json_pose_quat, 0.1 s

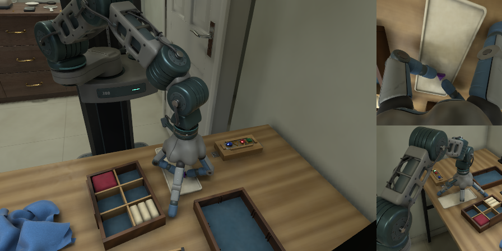R 588 121 -4, 0 0 -100, 55 83 0, 20, tips 0 -20 127, 124 0 138, 0 20 128, -124 0 138. Camera 1005 -77 512, -73 36 -59, 40 92 6
{"arm": {"position": [0.588, 0.121, -0.004], "rotation": [0.001, 0.289, 0.957, -0.001], "gripper": 0.020, "thumb": [0.000, -0.020, 0.127], "index": [0.124, 0.000, 0.138], "middle": [0.000, 0.020, 0.128], "ring": [-0.124, 0.000, 0.138]}}

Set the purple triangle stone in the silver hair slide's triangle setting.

{"arm": {"gripper": 0.011, "thumb": [0.000, -0.015, 0.127], "index": [0.123, 0.000, 0.138], "middle": [0.000, 0.015, 0.128], "ring": [-0.124, 0.000, 0.139]}}
